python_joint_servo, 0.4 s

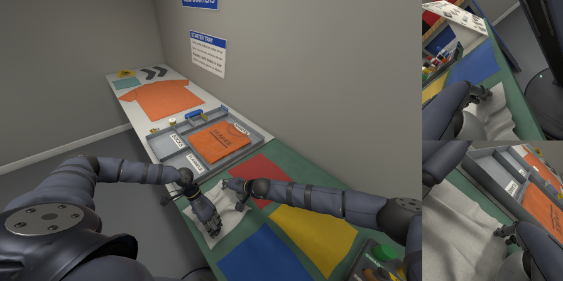R joints 72 13 -116 85 52 -26 30, 468 74 15, 0 -1 -100, 41 91 -2, 96, tips 15 -13 123, 21 108 123, 5 116 122, -12 106 122, -28 104 102. L joints 42 55 -84 107 101 -51 -83, 308 147 16, -5 -11 -99, 41 91 -12, 96, tips 16 26 116, 21 -105 124, 4 -107 125, -12 -107 121, -28 -103 103. Torso joints 799. Base. Head 24 44. Camera 126 35 695, 66 29 -69, 41 -91 0
right.servo_j([1.261, 0.235, -2.022, 1.490, 0.915, -0.455, 0.530])
right.gripper.move(0.096)
right.move_thumb(0.015, -0.013, 0.123)
right.move_index(0.021, 0.108, 0.123)
right.move_middle(0.005, 0.116, 0.122)
right.move_ring(-0.012, 0.106, 0.122)
right.move_little(-0.028, 0.104, 0.102)
left.servo_j([0.739, 0.963, -1.465, 1.861, 1.759, -0.885, -1.440])
left.gripper.move(0.096)
left.move_thumb(0.016, 0.026, 0.116)
left.move_index(0.021, -0.105, 0.124)
left.move_middle(0.004, -0.107, 0.125)
left.move_ring(-0.012, -0.107, 0.121)
left.move_little(-0.028, -0.103, 0.103)
torso.move(0.799)
base.move(0.000, 0.000, 0.000)
head.move(0.419, 0.767)

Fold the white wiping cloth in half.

right.servo_j([1.261, 0.222, -2.022, 1.476, 0.925, -0.455, 0.525])
right.move_index(0.021, 0.106, 0.124)
right.move_middle(0.004, 0.106, 0.125)
right.move_ring(-0.012, 0.107, 0.122)
right.move_little(-0.028, 0.105, 0.102)
left.servo_j([0.736, 0.970, -1.458, 1.851, 1.776, -0.892, -1.463])
left.move_thumb(0.015, 0.013, 0.123)
left.move_index(0.022, -0.105, 0.125)
left.move_little(-0.028, -0.104, 0.102)
head.move(0.417, 0.767)
